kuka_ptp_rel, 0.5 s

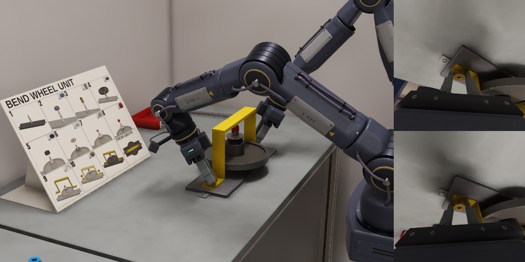R joints -24 31 -26 112 21 16 132, 515 -150 900, 42 22 -88, -48 88 -1, 29. L joints 0 53 2 64 -6 87 37, 520 157 899, -41 -23 -88, 48 -88 0, 29. Torso joints 487. Base. Camera -116 1463 1527, 43 -84 -33, -89 -46 -1

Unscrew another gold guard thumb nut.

R: PTP_REL {A1 24.05, A2 8.10, A3 22.03, A4 -22.99, A5 -10.41, A6 37.47, A7 -51.24}
R: GRIP(19.6)
L: PTP_REL {A1 0.54, A2 -15.85, A3 -7.86, A4 26.62, A5 19.59, A6 -34.49, A7 39.13}
L: GRIP(19.6)
